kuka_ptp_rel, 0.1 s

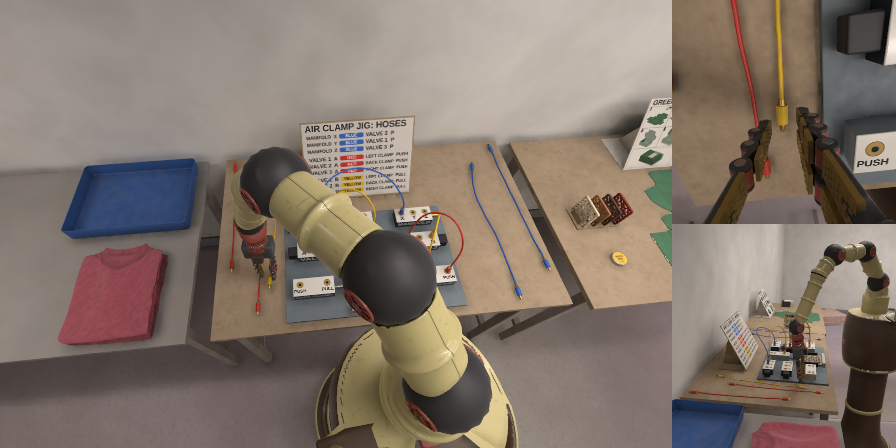R joints -27 41 45 70 10 31 -146, 513 276 71, -14 3 -99, -26 -96 1, 28. Torso joints 431. Base. Camera 43 176 1106, 49 -15 -86, -29 -96 0

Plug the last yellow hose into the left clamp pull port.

PTP_REL {A1 0.27, A2 1.72, A3 0.09, A4 -1.22, A5 1.03, A6 -0.55, A7 -0.49}
